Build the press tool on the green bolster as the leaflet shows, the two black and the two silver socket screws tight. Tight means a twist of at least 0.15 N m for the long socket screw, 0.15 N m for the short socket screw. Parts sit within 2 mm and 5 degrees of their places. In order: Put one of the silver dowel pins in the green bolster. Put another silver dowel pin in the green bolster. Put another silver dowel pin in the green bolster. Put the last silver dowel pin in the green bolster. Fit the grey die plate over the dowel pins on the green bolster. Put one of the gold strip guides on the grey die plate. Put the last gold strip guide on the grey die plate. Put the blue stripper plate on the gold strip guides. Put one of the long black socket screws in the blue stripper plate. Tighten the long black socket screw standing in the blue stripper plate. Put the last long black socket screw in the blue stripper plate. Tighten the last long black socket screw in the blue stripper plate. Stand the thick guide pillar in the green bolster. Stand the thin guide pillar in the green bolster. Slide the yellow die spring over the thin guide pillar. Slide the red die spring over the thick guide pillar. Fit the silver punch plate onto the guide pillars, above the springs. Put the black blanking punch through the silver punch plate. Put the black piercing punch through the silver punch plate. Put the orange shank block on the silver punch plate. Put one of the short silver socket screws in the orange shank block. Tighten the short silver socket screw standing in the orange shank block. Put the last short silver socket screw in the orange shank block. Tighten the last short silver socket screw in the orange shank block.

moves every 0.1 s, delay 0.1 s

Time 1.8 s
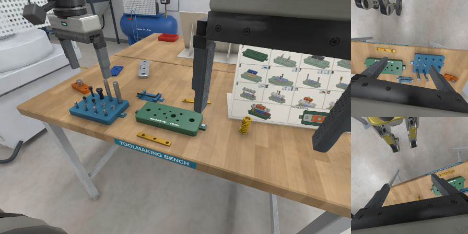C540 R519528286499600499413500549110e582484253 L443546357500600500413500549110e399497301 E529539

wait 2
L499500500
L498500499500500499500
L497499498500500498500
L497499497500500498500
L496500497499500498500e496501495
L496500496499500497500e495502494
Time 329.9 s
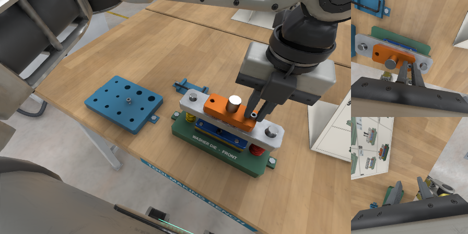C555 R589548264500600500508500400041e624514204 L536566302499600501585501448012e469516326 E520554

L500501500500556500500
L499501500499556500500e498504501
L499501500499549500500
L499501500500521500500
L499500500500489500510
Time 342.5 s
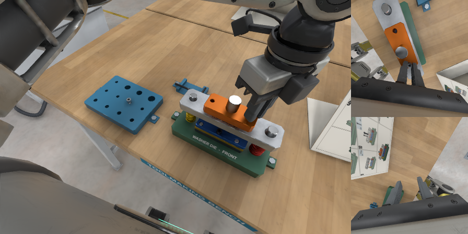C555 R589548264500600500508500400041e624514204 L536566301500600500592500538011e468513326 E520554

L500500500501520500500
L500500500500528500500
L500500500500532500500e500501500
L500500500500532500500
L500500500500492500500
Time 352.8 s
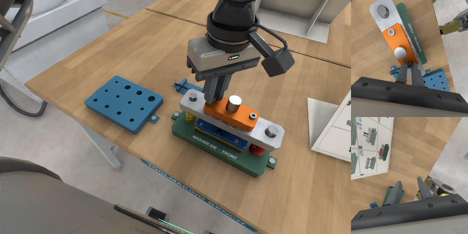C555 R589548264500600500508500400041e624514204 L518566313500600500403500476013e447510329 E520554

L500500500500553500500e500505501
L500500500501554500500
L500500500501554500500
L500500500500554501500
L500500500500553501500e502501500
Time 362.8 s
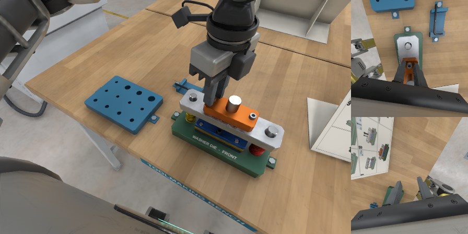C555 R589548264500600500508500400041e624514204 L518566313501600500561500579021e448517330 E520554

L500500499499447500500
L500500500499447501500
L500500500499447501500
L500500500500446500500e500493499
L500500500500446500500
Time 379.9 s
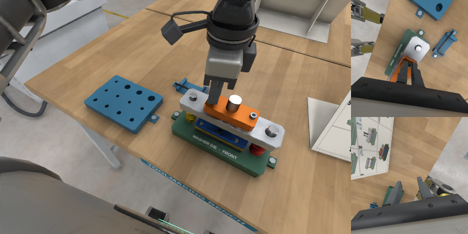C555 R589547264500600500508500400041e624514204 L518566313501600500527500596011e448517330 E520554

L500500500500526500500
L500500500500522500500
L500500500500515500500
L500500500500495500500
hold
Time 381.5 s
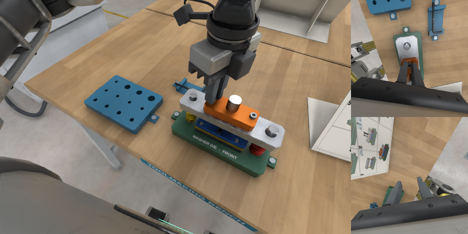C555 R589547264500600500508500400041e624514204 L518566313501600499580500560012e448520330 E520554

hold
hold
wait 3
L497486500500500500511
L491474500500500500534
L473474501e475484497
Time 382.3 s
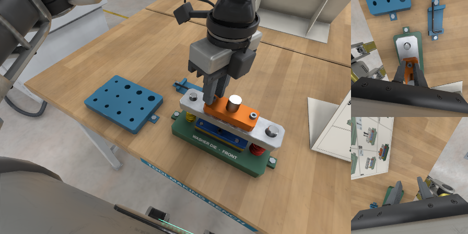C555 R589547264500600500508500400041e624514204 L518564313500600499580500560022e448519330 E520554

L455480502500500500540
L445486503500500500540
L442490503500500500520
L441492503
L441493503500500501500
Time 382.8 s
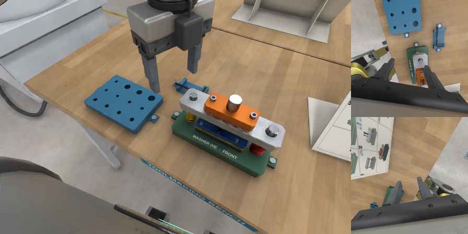C555 R589547264500600500508500400041e624514204 L491553314501600500580499560077e418516324 E520554

L441493503
L441493502500500501500
L442493502e451505459
L446493503e457503457
L456494502e470503464
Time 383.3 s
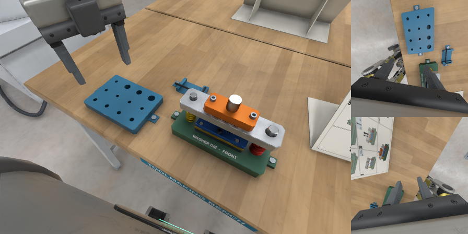C555 R589547264500600500508500400041e624514204 L463549315501600500580499560077e395519308 E520554

L469496501500500501500
L483498501
hold
hold
hold
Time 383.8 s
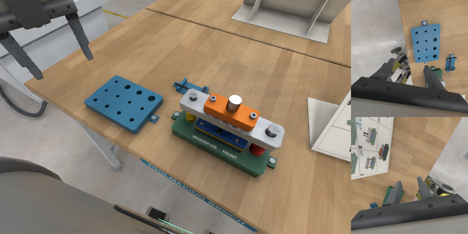C555 R589547264500600500508500400041e624514204 L449547316501600500580499560077e385520296 E520554

hold
hold
hold
hold
hold
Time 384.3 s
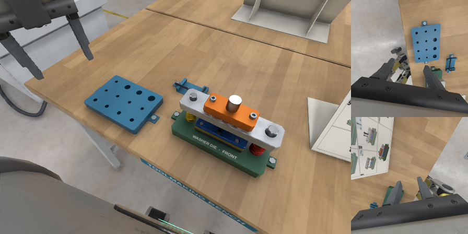C555 R589547264500600500508500400041e624514204 L449548316500600500580500560077e385520296 E520554

hold
hold
hold
hold
hold
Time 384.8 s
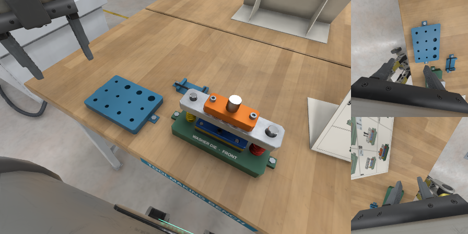C555 R589547264500600500508500400041e624514204 L449548316500600500580500560077e385520296 E520554

done
